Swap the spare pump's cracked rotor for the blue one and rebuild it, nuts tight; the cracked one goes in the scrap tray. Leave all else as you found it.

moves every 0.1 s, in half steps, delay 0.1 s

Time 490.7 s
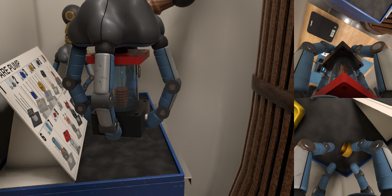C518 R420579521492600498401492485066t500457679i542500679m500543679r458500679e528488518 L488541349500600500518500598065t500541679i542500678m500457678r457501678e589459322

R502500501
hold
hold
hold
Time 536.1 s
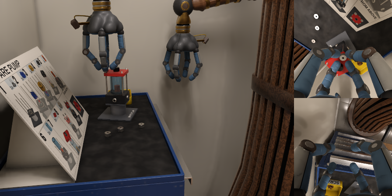C518 R533572542500600500458500409062t500460679i541500679m499541678r460500679e632470547 L460549489500600500401500484026t500523679i523500679m500477679r478500678e482433398

L502500499500402500500t500501500r499500500e519532491
L502498499499400502500
L502498499499398502500
L505500497500398500500e524536494
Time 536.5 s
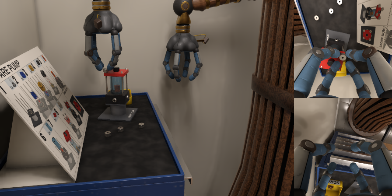C518 R533572542500600500458500409062t500460679i541500679m499541678r460500679e632470547 L460549490500600500440500420027t500524679i524500679m500477679r477500679e486440396

L503500497500398500500
L502498499499398502500
L502500499499398502500e527538499
L502498499500398500500
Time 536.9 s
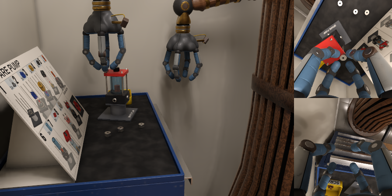C518 R533572542500600500458500409062t500460679i541500679m499541678r460500679e632470547 L460549490500600500514500401027t500524679i524500679m500477679r477500679e492449395

L502498499500398500500e529536501
L502500499500398500500
L502500499499396502500
L505498497499394502500e537538508
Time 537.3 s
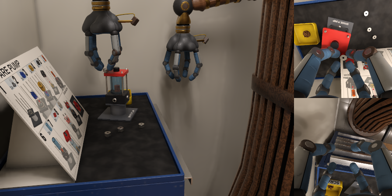C518 R533572542500600500458500409062t500460679i541500679m499541678r460500679e632470547 L460549490501600500580499440027t500524679i524500679m500477679r477500679e499457395

L505498497499394502500
L502500499499394502500e538536514
L504500499500394500500
L502498499500394500500e539534517
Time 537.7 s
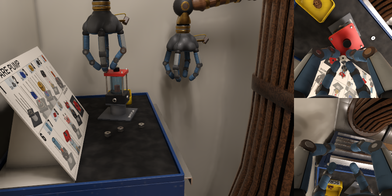C518 R533572542500600500458500409062t500460679i541500679m499541678r460500679e632470547 L460549489500600500599500517027t500524679i524500679m500477679r477500679e507466397

L502502499499394502500
L502504499499394502500t500499500i499500500m500501500e538530521
L504506499499394502500t500495500i495500500m500505500r504500500
L502508499499394502500e536524522
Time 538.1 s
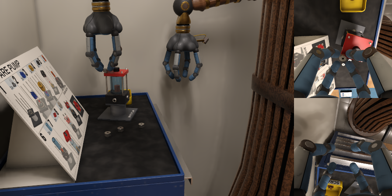C518 R533572542500600500458500409062t500460679i541500679m499541678r460500679e632470547 L460549490501600500555499583027t500523679i523500679m500477679r477500679e516473402

L503506497499418502500t500495500i495500500m500505500r505500500e524516517
L502502499499462502500t500495500i495500500m500506500r505500500
L502500499t500495500i495500500m500506500r505500500
Lt500500499i499500500m500501499r505500500
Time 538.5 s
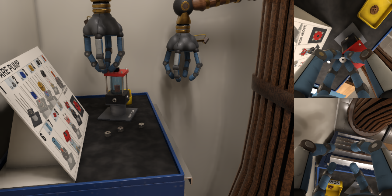C518 R533572542500600500458500409062t500460679i541500679m499541678r460500679e632470547 L460551490500600500511500599016t500517679i518500679m500482680r482500679e522477405

Lt500497498i496500498m500505497r503500498
L502500499500524500500t500493496i491500495m500511494r509500495
L502500499500568500500t500489495i486500492m500515492r512500492
L502498499500598500500i486500492m500515492r513500492e466476479
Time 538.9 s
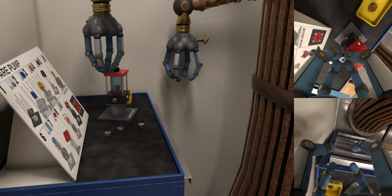C518 R533572542500600500458500409062t500460679i541500679m499541678r460500679e632470547 L460551490500600500525500597014t500517679i517500679m500483679r483500679e521477405

L502498499500606500500t500490495i485500492m501517491r514500492
L502498499500606500500e459470476
L502498499502606499500i486501492
L502498499501608498500t500490494m501516491e458464480
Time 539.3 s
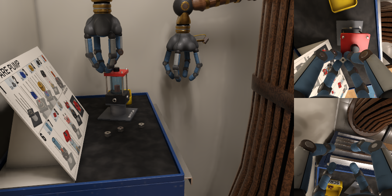C518 R533572542500600500458500409062t500459679i541500679m499541678r460500679e632470547 L460551490499600499587501549013t500516679i516500679m500483679r483500678e514472400

L502498499500608500500
L502498499500606500500e458460487
L502498499501606498500
L502498499501606498500
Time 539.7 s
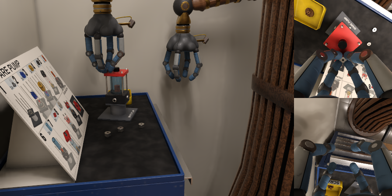C518 R533572542500600500458500409062t500460679i541500679m499541678r460500679e632470547 L460551490499600500595501470013t500516679i516500678m500484679r483500678e505464397

L502498499501606498500e462456496
L502498499500604500500
L502498499500602500500
L502498499500602500500e465458501
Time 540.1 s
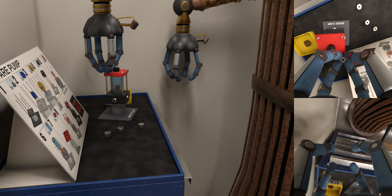C518 R533572542500600500458500409062t500460679i541500679m499541678r460500679e632470547 L460551490499600500545500411013t500516679i516500678m500484679r483500678e497455395

L502498499500602500500
L502498499501602498500
L502498499501602498500e473460509
L502498499500602500500
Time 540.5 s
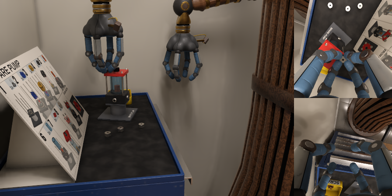C518 R533572542500600500458500409062t500460679i541500679m499541678r460500679e632470547 L460551489500600500460500408013t500516679i516501678m500484679r483500678e488444396

L502498499500602500500
L502498499500600500500e477464510
L502498499500600500500
L502498499500598500500
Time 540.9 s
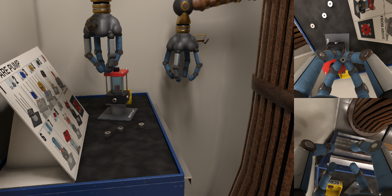C518 R533572542500600500458500409062t500460679i541500679m499541678r460500679e632470547 L460551489500600500411500453013t500516679i516500678m500484679r483500678e485438398

L502498499500598500500e484470512
L502498499500598500500
L502498499500598500500t500495497i493499496m500508496r507500496e486472513
L502498499502598501500t500501500i499500500m500501500r500501500
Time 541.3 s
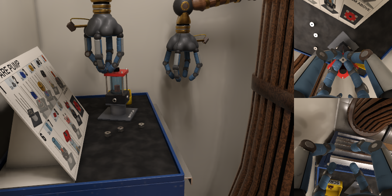C518 R533572542500600500458500409062t500459679i541500679m499541678r460500679e632470547 L460551490500600499404500526013t500516679i517501679m500484679r484500678e481431400

L502496499502578501500i501500500m500499500r499500500e489476511
L502492499500506500500t500501500r499500500
L502490499500436500500t500501499i501500499m500499499r499500499
L502490499500406500500t500502500i502500499m500498499r498500500e510522486
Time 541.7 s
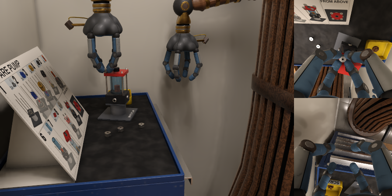C518 R533572542500600500458500409062t500459679i541500679m499541678r460500679e632470547 L460550490500600500415500552017t500518679i519500679m500481680r482500679e479427402

L503492497500402500500t500505500i505500499m500494499r495500500e509522488
L503494497500402500500i505500500e513526489
L502496499500402500500m500496500r496500500
L502500499500402500500
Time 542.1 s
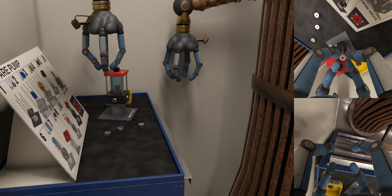C518 R533572542500600500458500409062t500460679i541500679m499541678r460500679e632470547 L460549490500600500402500480026t500523679i523500678m500477679r478500678e481432398

L505500497500402500500t500501500e519534493
L504498499499402502500
L502498499499402502500e518530494
L503500497500400500500
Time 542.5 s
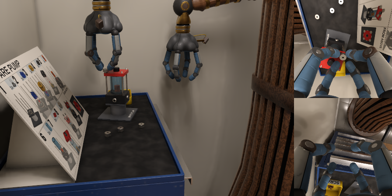C518 R533572542500600500458500409062t500460679i541500679m499541678r460500679e632470547 L460549490500600500442500419028t500524679i524500678m500476679r476500678e486440396

L501500496500398500500
L502500499500398500500e527538499
L502498499500400500500
L502498499499400502500e527536499
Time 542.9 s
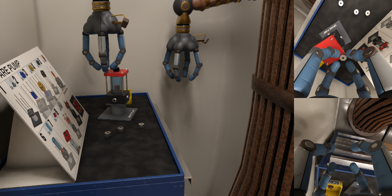C518 R533572542500600500458500409062t500460679i541500679m499541678r460500679e632470547 L460549490501600500516500401028t500524679i524500678m500476679r476500678e491448395

L504500499499398502500
L504498499500396500500e534538505
L503498497500394500500
L502500499499394502500e535538507
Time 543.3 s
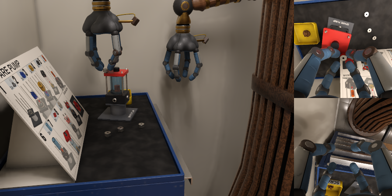C518 R533572542500600500458500409062t500460679i541500679m499541678r460500679e632470547 L460549490501600500581500442028t500524679i524500678m500476679r476500678e498457395

L502500499499394502500
L502498499499394502500
L502500499499394502500e539536517
L504500499499394502500
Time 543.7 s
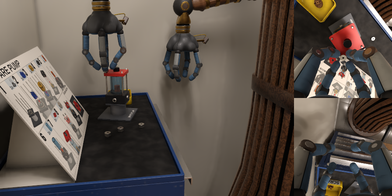C518 R533572542500600500458500409062t500460679i541500679m499541678r460500679e632470547 L460549490501600500598500519028t500524679i524500678m500476679r476500678e507466397

L502500499500394500500e537530518
L503504497500394500500t500499500i499500500m500501500r501500500
L503506497499394502500t500495500i496500500m500504500r504500500e537528522
L504508499499394502500
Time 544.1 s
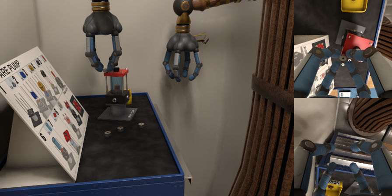C518 R533572542500600500458500409062t500460679i541500679m499541678r460500679e632470547 L460550489501600500553499585027t500523679i524500678m500476679r477500678e516473402

L502506499499422502500t500495500i496500500m500505500r504500500
L504504499499466502500t500495500i495500500m500505500r504500500
Lt500495500m500505500r504500500
Lt500501500i500499500m499500500r504500500
